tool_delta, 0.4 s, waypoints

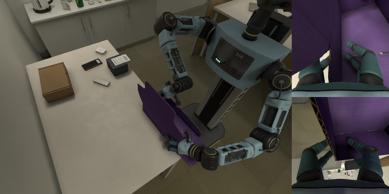R 124 769 580, -34 88 33, -83 -11 -55, 35, tips 19 -27 131, 19 24 131, -19 31 132, -19 -27 131. L 146 783 315, -62 52 59, 78 31 54, 25, tips 19 21 131, 19 -20 131, -19 -21 131, -19 21 131. Base. Camera 1618, 2 80 59, 100 -3 0

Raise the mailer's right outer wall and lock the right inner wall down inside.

R509485503482498515515t500500500i500515501m500486497r500500500 L489503508501500501485t500499500i500507498m500500500r500521503 B500500500
